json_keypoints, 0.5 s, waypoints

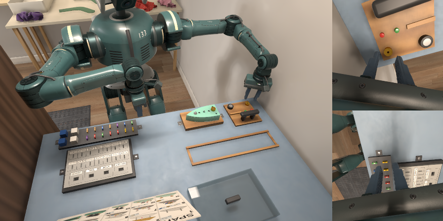R 359 -42 152, -1 -1 -100, 100 0 -1, 23. L 391 518 65, -1 -1 -100, -61 -79 2, 34. Base. Camera 893 -123 743, -63 24 -74, 35 94 0
{"right": {"points": [360.3, -41.0, 271.6, 338.1, -41.6, 151.8, 380.8, -41.6, 151.5]}, "left": {"points": [391.5, 519.6, 185.2, 374.3, 496.7, 65.6, 407.2, 539.1, 64.8]}, "base": [0.0, 0.0, 0.000]}

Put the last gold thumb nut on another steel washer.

{"left": {"points": [388.6, 517.5, 143.7, 371.8, 495.0, 23.9, 405.4, 538.2, 23.5]}, "base": [0.1, 0.1, 0.000]}
